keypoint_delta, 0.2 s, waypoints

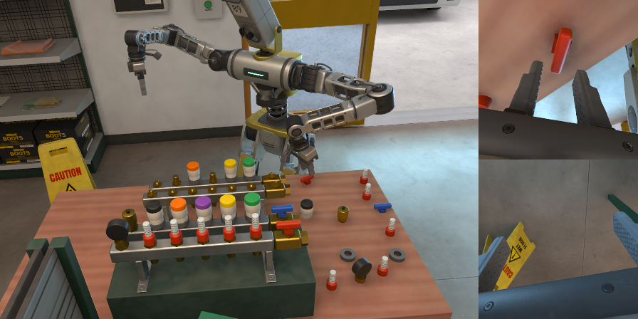R -443 661 1630, 0 100 0, 24 0 -97, 110. L 207 848 1232, 26 95 16, -52 0 85, 33. Base. Camera 1759, -3 54 84, 100 5 0

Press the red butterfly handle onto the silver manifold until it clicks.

R500500500 L499513500500500500500500500 B500500500
